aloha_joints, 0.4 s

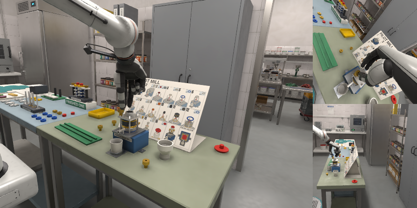R joints 32 -3 117 24 63 -101, 514 -129 186, 0 0 -100, 86 51 0, 23, tips 27 48 175, 34 93 178, 9 94 178, -14 57 93, -30 56 84. Torso joints 514. Base. Camera 3 -631 371, 80 55 -25, 57 -82 5
[0.552, -0.054, 2.047, 0.418, 1.108, -1.755, 0.17, 0.027, 0.048, 0.175, 0.034, 0.093, 0.178, 0.009, 0.094, 0.178, -0.014, 0.057, 0.093, -0.030, 0.056, 0.084, 0.514, 0.000, 0.000, 0.000]

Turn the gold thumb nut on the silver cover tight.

[0.557, -0.053, 2.058, 0.425, 1.101, -1.770, 0.25, 0.019, 0.037, 0.177, 0.034, 0.093, 0.178, 0.009, 0.094, 0.178, -0.014, 0.057, 0.093, -0.030, 0.056, 0.084, 0.514, 0.000, 0.000, 0.000]
